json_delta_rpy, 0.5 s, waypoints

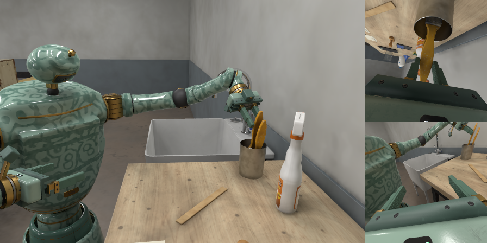R 437 -124 1030, -20 97 -16, 98 21 6, 110. L 702 409 1094, 72 -38 -58, 49 87 4, 31. Camera 1047 -358 1356, -63 72 -31, 75 66 1

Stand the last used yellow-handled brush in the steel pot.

{"right": {"position": {"x": -0.1, "y": -0.3, "z": 0.1}, "rotation": {"roll": 0.0, "pitch": -0.1, "yaw": 0.0}}, "left": {"position": {"x": 0.1, "y": -0.1, "z": -24.4}, "rotation": {"roll": 0.3, "pitch": 0.5, "yaw": 0.2}, "grip": 0.46}}
